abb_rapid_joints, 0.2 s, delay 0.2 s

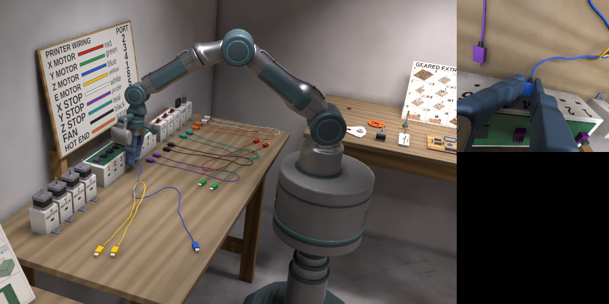R joints -18 48 78 10 50 12, 664 246 882, 4 15 -99, -2 99 15, 15. Torso joints 143. Base. Camera -139 1629 1701, 27 -86 -43, -94 -34 7
MoveAbsJ [-18.4,47.7,77.6,9.9,49.9,11.6], vmax, fine, tool0;
g_MoveTo 14.5;
Set_torso [143.0];
Set_base [0.0,0.0,0.0];

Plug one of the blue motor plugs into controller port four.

MoveAbsJ [-18.4,47.3,78.1,10.0,49.4,10.8], vmax, fine, tool0;
g_MoveTo 29.5;
Set_base [0.2,0.0,0.0];
